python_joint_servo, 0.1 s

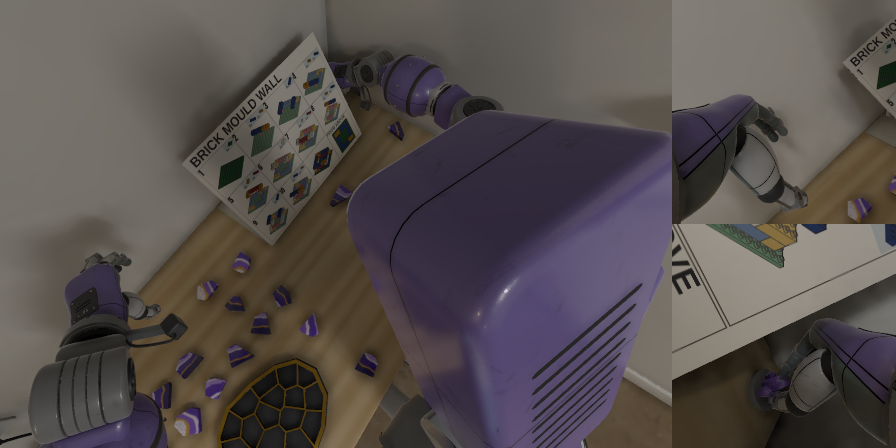R joints 102 48 -84 42 98 -28 -46, 713 -472 32, 30 -33 -90, 89 44 13, 9, tips 15 27 124, 16 59 125, 6 44 66, -10 41 58. L joints 89 49 -27 120 54 -95 34, 540 210 279, 25 -4 -97, -95 17 -26, 74, tips 15 -2 124, 23 -91 125, 6 -91 125, -10 -40 66. Torso joints 409. Base. Camera 236 57 769, 24 -25 -94, -76 -65 -2
right.servo_j([1.777, 0.843, -1.462, 0.738, 1.705, -0.493, -0.811])
right.gripper.move(0.009)
right.move_thumb(0.015, 0.027, 0.124)
right.move_index(0.016, 0.059, 0.125)
right.move_middle(0.006, 0.044, 0.066)
right.move_ring(-0.010, 0.041, 0.058)
left.servo_j([1.552, 0.849, -0.463, 2.098, 0.948, -1.653, 0.599])
left.gripper.move(0.074)
left.move_thumb(0.015, -0.002, 0.124)
left.move_index(0.023, -0.091, 0.125)
left.move_middle(0.006, -0.091, 0.125)
left.move_ring(-0.010, -0.040, 0.066)
torso.move(0.409)
base.move(0.000, 0.000, 0.000)

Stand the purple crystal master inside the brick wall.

right.servo_j([1.781, 0.846, -1.464, 0.744, 1.700, -0.496, -0.804])
right.gripper.move(0.000)
right.move_thumb(0.016, 0.038, 0.122)
right.move_index(0.017, 0.048, 0.121)
right.move_middle(0.006, 0.044, 0.063)
right.move_ring(-0.010, 0.042, 0.057)
left.move_ring(-0.010, -0.040, 0.065)
